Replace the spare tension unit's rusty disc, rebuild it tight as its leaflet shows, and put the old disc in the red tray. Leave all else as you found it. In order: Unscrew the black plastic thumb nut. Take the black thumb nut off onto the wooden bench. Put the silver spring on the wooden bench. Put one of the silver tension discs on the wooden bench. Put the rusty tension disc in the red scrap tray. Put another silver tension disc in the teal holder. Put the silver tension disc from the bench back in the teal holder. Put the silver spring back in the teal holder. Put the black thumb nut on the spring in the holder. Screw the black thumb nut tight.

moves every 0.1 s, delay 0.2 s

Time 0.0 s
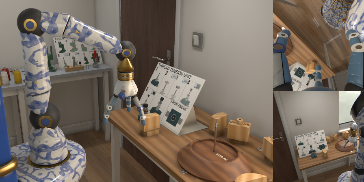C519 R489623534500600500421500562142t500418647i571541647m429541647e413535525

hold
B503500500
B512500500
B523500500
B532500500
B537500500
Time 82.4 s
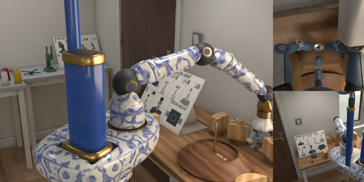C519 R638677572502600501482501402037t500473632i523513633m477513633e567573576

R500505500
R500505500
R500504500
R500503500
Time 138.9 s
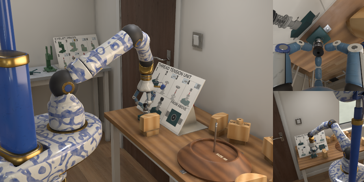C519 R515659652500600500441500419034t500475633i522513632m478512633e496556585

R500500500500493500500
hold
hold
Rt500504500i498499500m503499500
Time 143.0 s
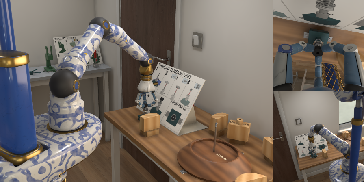C519 R515659653500600500503500400021t500480632i515508632m484509633e459551614

R500500500500549499500
R500499500500540500500
R500499499500523500500
hold
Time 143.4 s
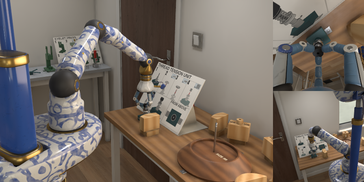C519 R514659653500600500431501428021t500481632i515508632m484509632e453554618

Rt500503498i495499497m507496496
Rt500502499i496499499m506497497
Ri497499499m504497498
Rt500501499i499500499m502499499
R501500500500498500500t500500499i500500499m500500499
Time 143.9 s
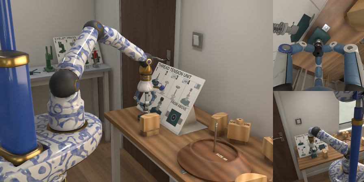C519 R514659653500600500418500443021t500481632i516509632m484510633e452555619

Rt500499500i501501500m499501500
R500500500500495500500t500498500i502501500m499501500
R500500500500482500500t500497500i502501500m498501500
R500500499500468500500t500495500i504502500m496502500
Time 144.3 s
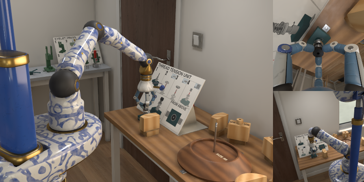C519 R514659653500600500419500441024t500480632i517509632m482511633e452555619

R500499500500456500500t500497500i504502500
R500499500499449500500i503502500
R500500500499445500500
R500500500500444500500
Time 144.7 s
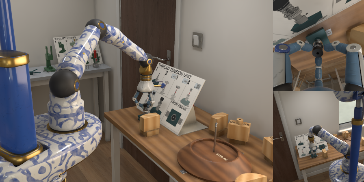C519 R514659653500600500460500409032t500475632i520511632m479512633e455553616

R500499500500445501500
R500499500500445501500
R500500500500444500500
R500500500500445500500
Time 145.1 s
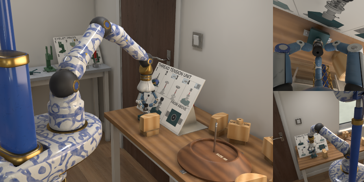C519 R514659653500600500540500408034t500475632i521512632m478513633e460550613

R500500500500445501500
R501500500500445501500
R500500500500445500500
R500499500500445500500
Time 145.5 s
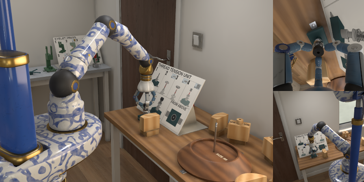C519 R515659653500600500595500468034t500475632i521512632m478513633e466549608

R499499500500445501500
R500500500500445501500
R500500500501445500500
R500500500501445500500
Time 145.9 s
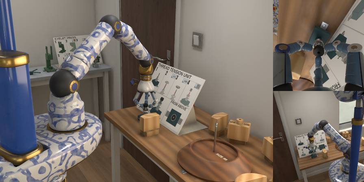C519 R515659653500600500588500548034t500475632i521512632m478513633e472548604

R500500500500445500500
R500500500500445500500
R500500500500445501500
R500499499500445500500
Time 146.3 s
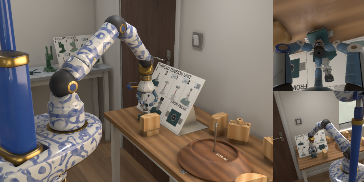C519 R515659653500600500524500597034t500475632i521512632m478513633e477548599

R500499500500446500500
R499500500500445500500
R500501500500445500500
R500500500500444500500
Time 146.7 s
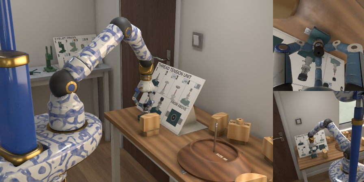C519 R515659653500600500445500584034t500475632i521512632m478513633e483549595

R500499500501445500500
R499500500501445500500
R500500500500445500500
R500500500500445500500
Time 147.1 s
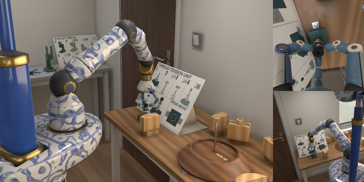C519 R515659652500600500401500516034t500475632i521512632m478513633e489551591

R500500500501445500500
R500499500501446500500
R500500500500451500500
R500500500500460500500
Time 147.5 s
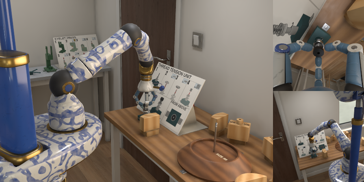C519 R515659653500600500421500438034t500475632i521512632m478513633e494555587

R500500500501477500500
hold
hold
hold
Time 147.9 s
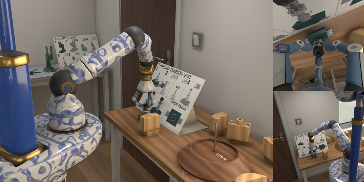C519 R515659653500600500459500409034t500475632i521512632m478513633e497557584

Rt500506500i496498500m505497499
R500500499500501500500
R500500500499502500500m505497500
R500499500499502500500t500503500i496498500m504498500
R500500500500502500500t500498500i496498500m499500500
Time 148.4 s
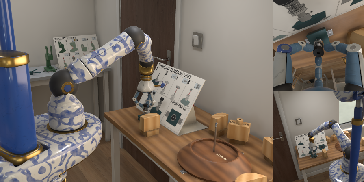C519 R515659652500600500458501409027t500480632i519511632m481511632e497557584

R500500500501505500500t500498500i500499500m501499500
R500500500500518500500t500501499i497498498m504497498
R499500500500533500500t500505498i494497496m508496496
R500500500500544500500t500505497i493497495m508495495
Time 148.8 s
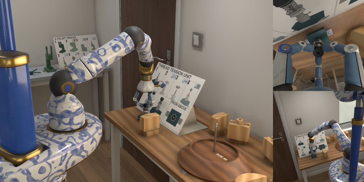C519 R516659652500600500454500411024t500479632i516509633m482510633e496557584

R500500500499551500500t500505497i493496495m508495495
R500500500499555501500t500505497i493496495m508494494
R500499500500556500500m508494495
R501499500499555500500
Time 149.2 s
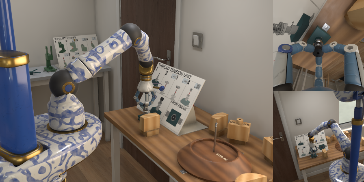C519 R515659652500600500411500454021t500481632i515509631m484510632e493554587

R501499500499555500500
R501499499500555500500
R501499499500555500500
R501499499499555500500e490497508
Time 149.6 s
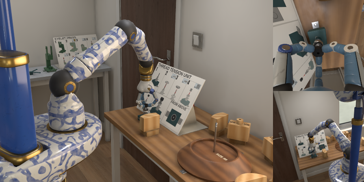C519 R515659653500600500406500534021t500481631i516509631m485510632e487551592

R501499499499555500500
R501499499500555500500
R501499499500555500500
R500499498500555500500
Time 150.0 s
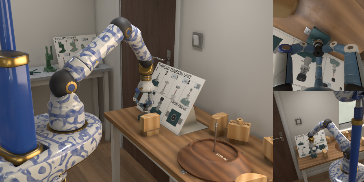C519 R515659653500600500461500592021t500481631i516509632m485510632e483549596

R500499498500555500500
R500499498500555500500
R500499498500555500500
R500499498500555501500
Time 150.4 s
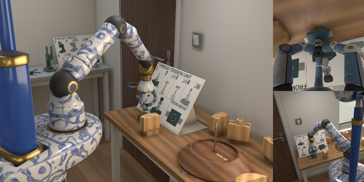C519 R515659653500600500542500591021t500481631i516509632m485511632e477548600

R500499498500555501500
R500500499499556500500
R500500499499555500500
R500499499500555500500
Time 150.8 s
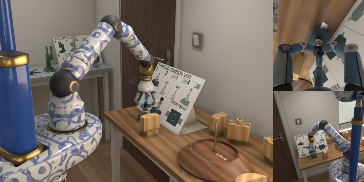C519 R515659653500600501595500531021t500481632i516508632m485510632e471548604

R500499499500555499500
R500499499500555499500i492497496m506493495
R500499499500555500500
R500499499500556500500
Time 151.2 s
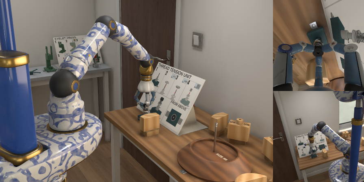C519 R515659653500600500587500451021t500480632i516508632m485510632e466549609

R500499499500555500500
R500499500500555499500
R500499500500556499500
R501499500500555500500
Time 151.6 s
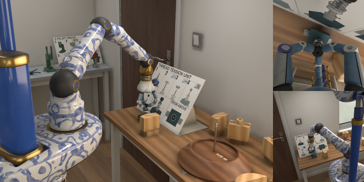C519 R514659653500600500523500403021t500480632i515508632m484509632e460551613

R501499500500554500500
R501499499500549500500
R501499499500539500500
R500500500500523500500t500506497i492501496m506491495
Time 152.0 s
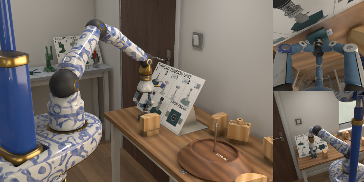C519 R514659653500600500444500417021t500480632i516507632m485511632e454554617

hold
Rt500505497i491502496m505488494
R500500500
hold
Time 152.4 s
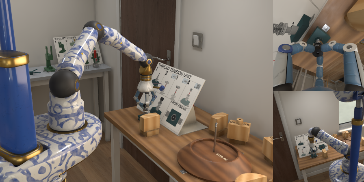C519 R514659653500600500418500443021t500481632i516505632m485513632e452555619

Ri491503496m505487494
hold
hold
Rt500504498i493501497m504489495
R500500500500500500500t500502499i497501499m502496498
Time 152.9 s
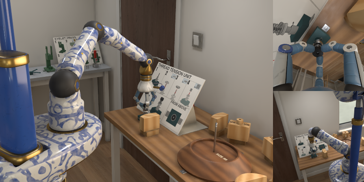C519 R514659653500600500418500443021t500481632i515507631m485512632e452555619

R500499500500499500500t500499500i500499500m500501500
R500499500500499500500i501500500m499501500
R500500500500499500500t500498500i502501500m498501500
R500498500500499500500t500498500m498501500
R500490500t500496500i504503500m496502500
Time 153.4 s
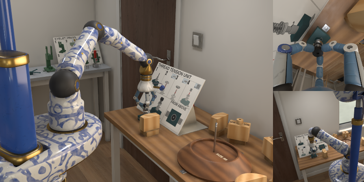C519 R514659653500600500419500441023t500480632i517507632m484514633e452555618

R500480500500501500500t500490501i509507500m491503500
R498474498500502500500t500490502i510508502m489503501
R496471494500502500500
R491471487t500497501m496500501
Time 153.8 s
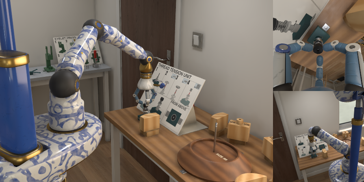C519 R514655653500600500419500441033t500475632i521510632m480515633e452553617

R486473481499501500500m498500500e477480491
R483476477e475480490
R481479477e479478485
R485484480i500501500
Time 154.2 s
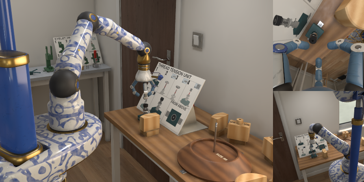C519 R511643647500600501418501443049t500467634i528516634m472517634e445544613

R490489486
R495494493
hold
hold
